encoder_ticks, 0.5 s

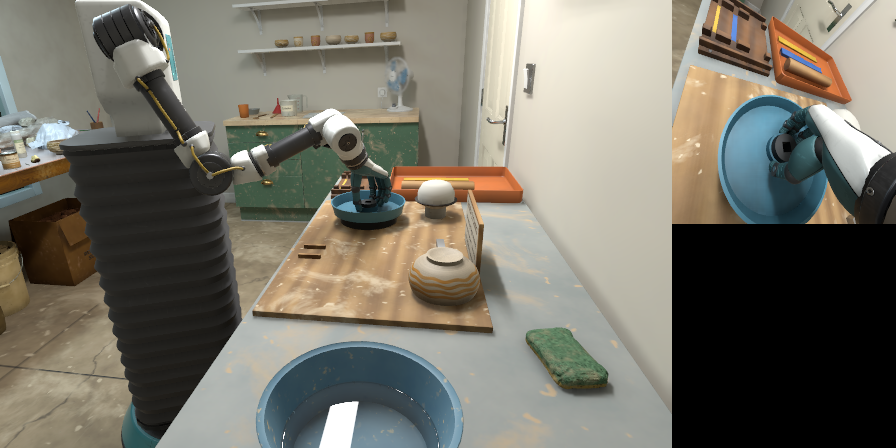R joints 19 7 94 28 -82 -33, 522 -211 56, 0 0 -100, 81 59 0, 46, tips 15 16 124, 21 76 125, 5 78 125, -13 70 121, -28 73 109. Torso joints 449. Base. Camera 234 -1232 412, 18 91 -36, 98 -21 -5
2268,2129,3115,2364,1111,1674,46,15,16,124,21,76,125,5,78,125,-13,70,121,-28,73,109,449,0,0,2048

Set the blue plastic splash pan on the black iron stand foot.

2265,2127,3101,2363,1128,1666,31,17,37,120,20,65,123,5,71,123,-13,69,121,-28,73,109,449,0,0,2048
